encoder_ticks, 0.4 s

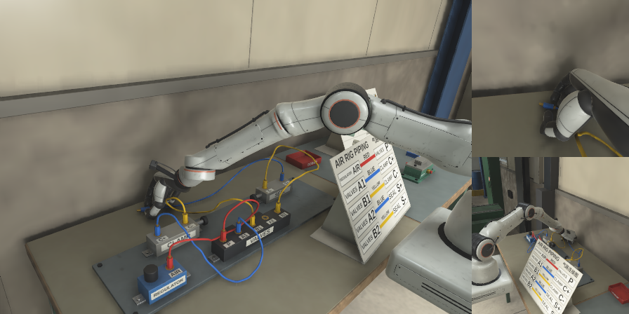R joints -29 69 58 -67 20 116, 852 413 0, 22 46 -86, 90 -44 0, 17, tips 24 40 154, 24 94 156, 9 62 105, -14 57 94, -30 55 84. Torso joints 578. Base. Camera 2 839 627, 66 -63 -42, -67 -74 5
1718,2834,2713,1282,2270,3364,17,24,40,154,24,94,156,9,62,105,-14,57,94,-30,55,84,578,0,0,2048

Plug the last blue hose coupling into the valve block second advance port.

1717,2847,2705,1261,2268,3388,15,24,42,155,25,91,157,9,62,106,-14,57,94,-30,56,84,578,0,0,2048
